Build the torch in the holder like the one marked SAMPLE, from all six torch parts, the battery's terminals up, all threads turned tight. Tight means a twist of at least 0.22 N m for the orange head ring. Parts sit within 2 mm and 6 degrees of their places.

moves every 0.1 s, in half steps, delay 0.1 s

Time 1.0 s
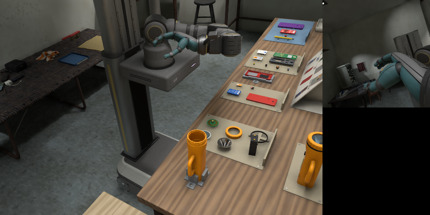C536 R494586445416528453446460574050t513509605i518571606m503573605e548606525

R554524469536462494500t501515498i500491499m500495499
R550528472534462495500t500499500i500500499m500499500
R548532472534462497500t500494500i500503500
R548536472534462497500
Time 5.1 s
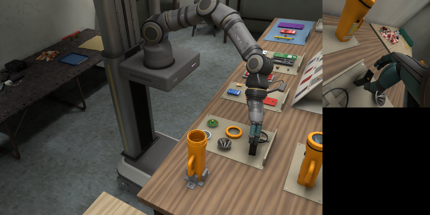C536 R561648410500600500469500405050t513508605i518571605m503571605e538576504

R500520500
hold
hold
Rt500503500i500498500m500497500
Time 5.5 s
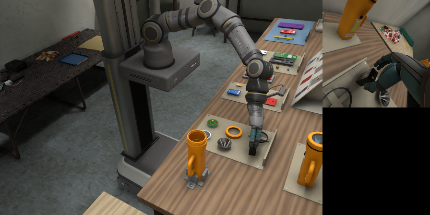C536 R561651410500600500469500405050t513508605i518571605m503571605e538578504

Rt500505500i500495500m500495500
Rt500505500m500495500
Rt500505500i500495500m500495500
Rt500504500i500495500m500495500
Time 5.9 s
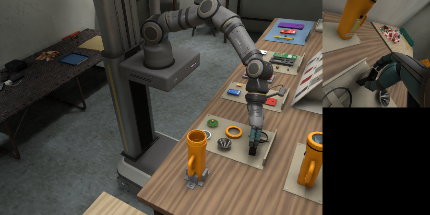C536 R561651410500600500469500405040t513513605i518566606m504565605e538578504

Rt500504500i500495500m500495500
Rt500504500i500494500m500495500
Rt500504500i500494500m500495500
Rt500504500i500494500m500495500
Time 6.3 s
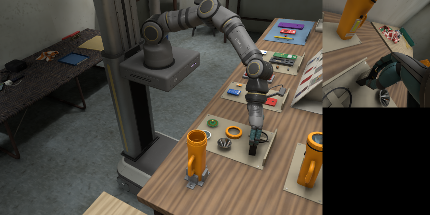C536 R561651410500600500469500405030t513517605i518560606m504560605e538578504

Rt500501500i500499500m500499500
Rt500508498i500495498m500498499
Rt501516496i500491497m500496498
Rt501520495i500488497m500494498
hold
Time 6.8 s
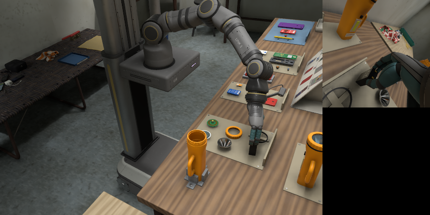C536 R561651410500600500469500405027t513518604i518558605m504558605e538578504

Rt501519495i499487497m500493498
hold
Rt502519495
hold
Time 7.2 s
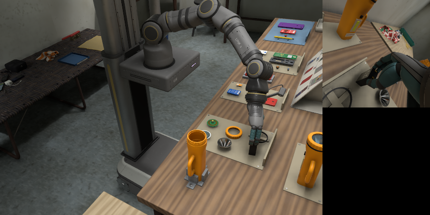C536 R561651410500600500469500405027t513518604i518558605m503558605e538578504

hold
R500490500
R498476500
R493456497502502500500
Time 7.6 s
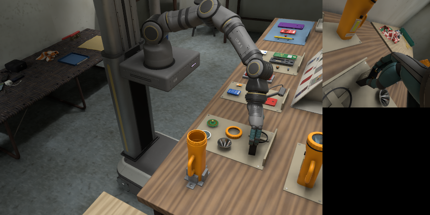C536 R561650410500600500469500405027t513518604i518558605m503558605e538577504

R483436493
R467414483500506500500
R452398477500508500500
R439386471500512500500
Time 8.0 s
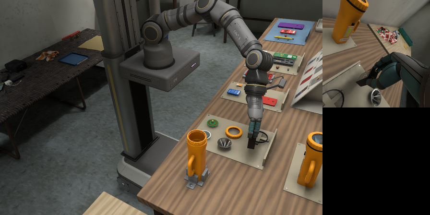C536 R557638408500600500466500406027t513518604i518558605m503558605e535571504

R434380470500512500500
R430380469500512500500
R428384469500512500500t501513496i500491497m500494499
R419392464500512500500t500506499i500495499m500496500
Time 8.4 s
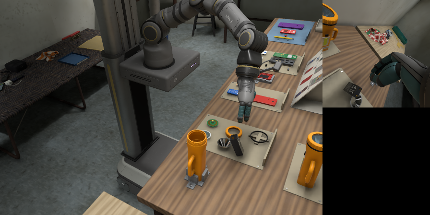C536 R547620403500600500460500408000t514536600i517546602m503551603e529564502

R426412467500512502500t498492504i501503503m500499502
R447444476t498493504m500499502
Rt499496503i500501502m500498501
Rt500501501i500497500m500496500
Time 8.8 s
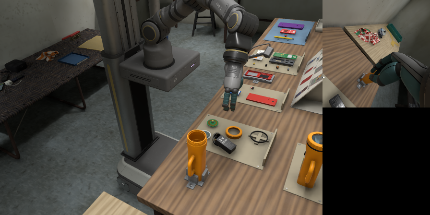C536 R537608399500600500456500410006t513530604i518548605m503549605e525561499

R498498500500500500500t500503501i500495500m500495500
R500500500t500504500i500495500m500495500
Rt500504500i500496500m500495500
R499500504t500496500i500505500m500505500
